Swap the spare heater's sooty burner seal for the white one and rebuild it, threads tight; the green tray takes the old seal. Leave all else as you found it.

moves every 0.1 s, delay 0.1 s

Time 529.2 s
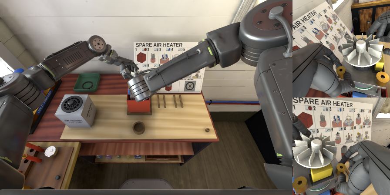C553 R499608346467589533571500570008t507525589i516555593m506538553r491534548l482535543e559531310 L483608362528588463421500439009t521476591i515446591m506463553r492465547l482465543e412567303 E500553

R501499500500455500500t505497501m500500505r500500504l500499503e557516492 L499500497500450501500t495502499i500498500m500501506r499499505l500501503
R502499499500453500500t505500501i498500499m500500505l500499503 L501499496501449499500t495499499m500501506r499500505
R503498500501457501500i499499499m500500505l500499505 L502497496501453498500m500500505l501502504
R503499500501470501500t502501500r500500502 L503497497501468497500r500501503
L501497498501482498500t499500500r500500502
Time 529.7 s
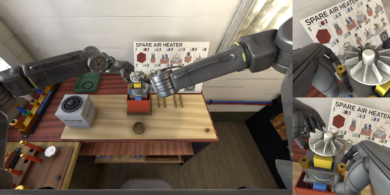C553 R498608346455589510522500598012t513522591i514557592m506537560r492534552l482533548e577533306 L482608362543589487473499404012t515478590i515443591m506464561r491466553l482467547e400561297 E500553

R500499499t501500500m500500501r500500502 Lt499500500r500500502l500500502
Rr500500502
Rl500500501
hold
Rr500500501
Rt500505500i500495500 Lt500495500i500505500
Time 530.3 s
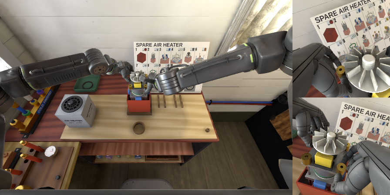C553 R499607345454588506513500599012t514522590i515557592m506537562r492534555l482532550e581534305 L483607362546588492483500401012t514478590i515443591m506464562r492466555l482467550e399561296 E500553

hold
Rt501504500i501495500 Li500505500
Rt501499500i501495500 Lt500502500i500501500
Rt501503498i501495497 L500500499500501500500t501491496i502510495m500500499r500500499l500500499
R500500499500501500500t502514492i503485491m500500498r500500498l501501498 Lt502481489i504519487m500500497r500500497l500500498
R500499498500505500500t503524485i505478483m500500497 L501500499500506500500t504474482i506524481l501500498
